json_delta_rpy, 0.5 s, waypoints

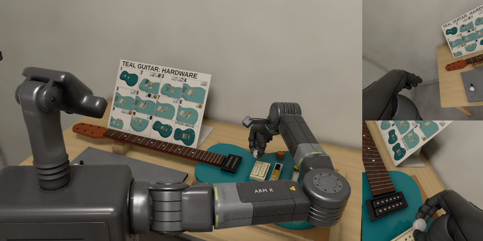R 456 -493 109, -3 5 -100, 98 21 -2, 17, tips 15 29 124, 24 61 125, 6 62 125, -10 43 56, -22 42 51. L 389 268 460, 1 -1 -100, -100 0 -1, 96, tips 15 12 123, 21 -106 124, 4 -106 125, -13 -107 122, -28 -104 102. Base. Camera -529 -264 817, 86 2 -51, 1 -100 -2

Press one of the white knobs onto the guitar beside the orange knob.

{"right": {"position": {"x": 39.9, "y": -115.9, "z": -1.3}, "rotation": {"roll": 0.0, "pitch": 1.0, "yaw": -14.0}, "grip": 0.02, "thumb": {"thumb_x": 1.8, "thumb_y": 14.4, "thumb_z": -4.2}, "index": {"index_x": -1.8, "index_y": -7.6, "index_z": -1.8}, "middle": {"middle_x": 0.0, "middle_y": -5.0, "middle_z": -1.0}, "ring": {"ring_x": -0.1, "ring_y": 0.2, "ring_z": -0.2}, "little": {"little_x": 0.5, "little_y": -0.4, "little_z": 0.0}}, "left": {"position": {"x": 0.1, "y": -0.4, "z": 0.0}}, "base": {"forward": -0.1, "left": 0.0, "turn_left": 0.0}}
